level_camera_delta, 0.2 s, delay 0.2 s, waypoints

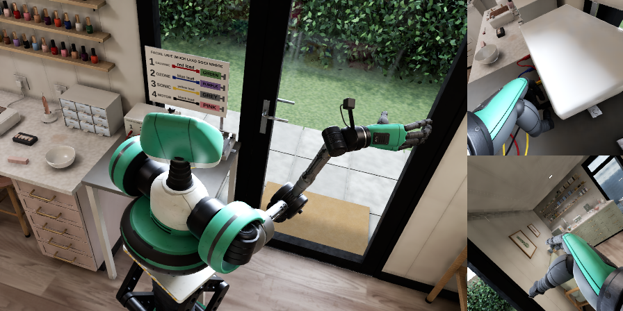R 505 589 880, 67 5 74, 73 -22 -65, 96, tips 15 -12 123, 21 106 124, 4 106 125, -13 107 122, -28 104 102. L -287 1260 1555, 25 94 25, 93 -17 -31, 11, tips 17 -28 106, 18 -66 107, 7 -43 74, -10 -40 66, -22 -39 59. Base. Camera 1294, 4 65 76, 100 -6 0

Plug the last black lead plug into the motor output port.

R499500500500500500500 L500460490500500500501t500500500i500499500m500500499r500500499l500500500 B500500499
